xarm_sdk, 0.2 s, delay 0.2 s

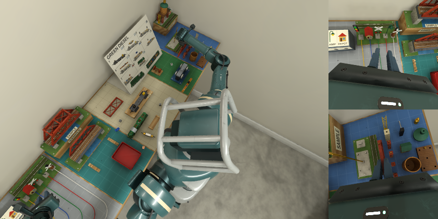R 490 -690 106, 11 -60 -79, -99 -16 -1, 6. L 390 509 150, 64 -9 -76, -14 -99 0, 21. Base. Camera 71 231 1057, 19 -39 -90, -77 -63 11
right.set_servo_cartesian([490.2, -690.0, 106.0, -179.5, -37.5, -80.9])
right.set_gripper_position(49)
left.set_servo_cartesian([390.0, 509.0, 149.6, 179.8, -40.2, -8.0])
left.set_gripper_position(163)
base.move(0.0, 0.0, 0.0)

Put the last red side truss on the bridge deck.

right.set_servo_cartesian([490.2, -690.1, 110.1, -179.5, -37.5, -80.9])
right.set_gripper_position(3)
left.set_servo_cartesian([390.1, 509.0, 149.8, 179.8, -40.2, -8.0])
base.move(-0.1, 0.2, 0.0)
